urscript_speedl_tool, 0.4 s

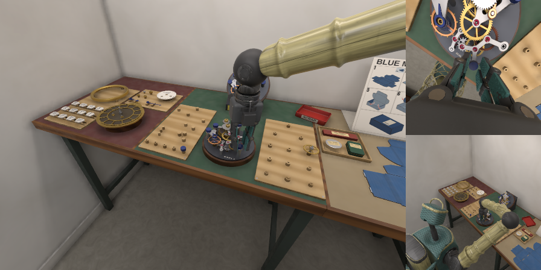R 119 370 443, 1 100 -1, 100 -1 6, 23. Base. Camera 452, 0 61 79, 100 0 0

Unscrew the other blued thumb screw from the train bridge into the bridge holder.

speedl(in_tool([0.002, 0.001, 0.006, 0.00, 0.00, 0.00]), a=5)
rq_move(254)
set_base([0.000, 0.000, 0.000])
